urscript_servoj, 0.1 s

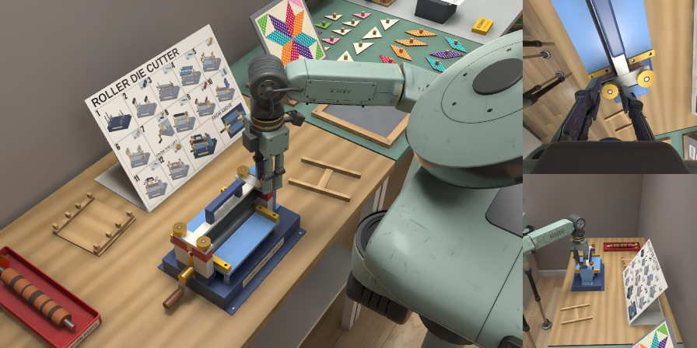R joints 88 113 -67 122 -59 96 152, 561 -121 181, 0 0 -100, 93 -37 0, 33. Torso joints 602. Base. Camera 58 607 1022, 42 -60 -68, -81 -58 1
servoj([1.5399, 1.9670, -1.1709, 2.1262, -1.0264, 1.6767, 2.6491])
rq_move(184)
set_torso([0.602])
set_base([0.000, 0.000, 0.0000])

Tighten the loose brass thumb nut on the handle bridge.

servoj([1.5191, 1.9552, -1.1146, 2.0858, -1.0081, 1.7456, 2.6600])
set_torso([0.604])
